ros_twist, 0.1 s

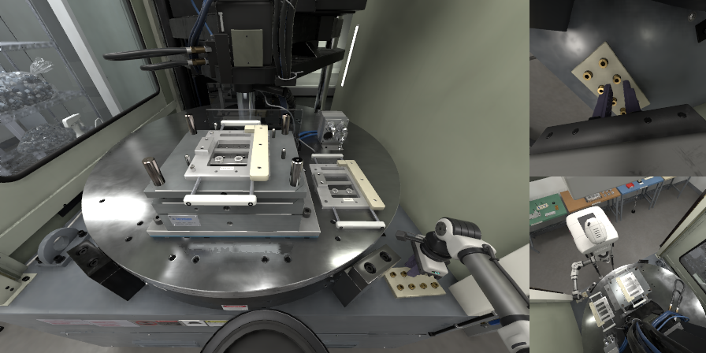R 512 -495 61, 0 0 -100, 94 -35 0, 20. Base. Head 0 40. Camera 255 0 686, 77 0 -64, 0 -100 0

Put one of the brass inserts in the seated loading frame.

twist: {linear: {x: 0.000, y: 0.010, z: -0.045}, angular: {x: 0.00, y: 0.00, z: 0.00}}
gripper: {position: 0.026}
cmd_vel: {linear: {x: 0.000, y: 0.000}, angular: {z: 0.00}}
head: {pan: 0.00, tilt: 0.00}
